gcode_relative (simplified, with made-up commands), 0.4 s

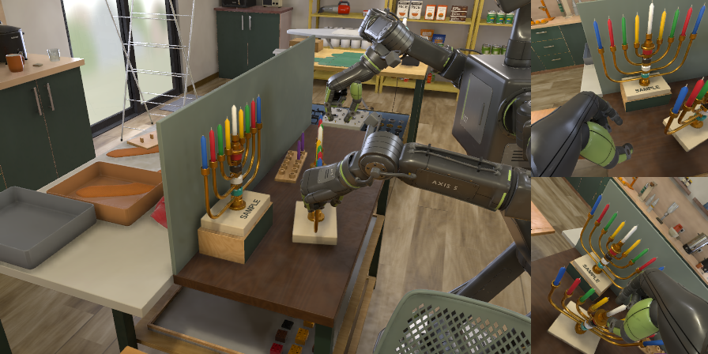R 455 74 1170, 7 -1 -100, 100 0 7, 12, tips 15 28 124, 15 66 125, 6 43 74, -10 40 66, -22 39 59. L 504 328 1072, -9 -50 -86, -99 17 0, 20, tips 15 -23 124, 15 -71 126, 7 -43 74, -10 -40 66, -22 -39 60. Base. Camera 570 1166 1542, 6 -89 -45, -100 -6 0

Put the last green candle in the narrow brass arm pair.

T1 G91 G1 X-10.4 Y-8.2 Z11.3 A0.0 B0.0 C0.0 S12.2
T2 G91 G1 X0.3 Y0.5 Z-0.3 A0.0 B0.0 C0.0 S19.3
